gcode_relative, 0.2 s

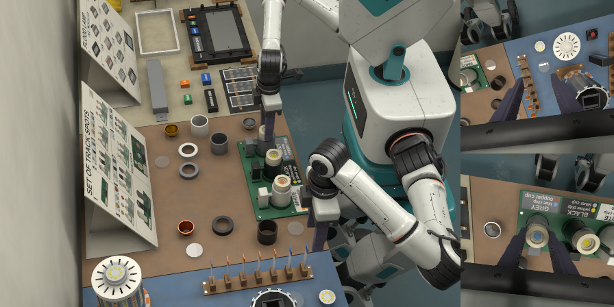R 349 -131 98, 0 0 -100, -9 100 0, 43. L 311 370 267, 0 0 -100, 0 100 0, 55. Base. Camera 571 1162 1422, -6 -67 -74, -100 9 0

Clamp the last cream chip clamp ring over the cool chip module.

T1 G91 G1 X0.1 Y0.0 Z-1.0 A0.0 B0.0 C0.0 S54.1
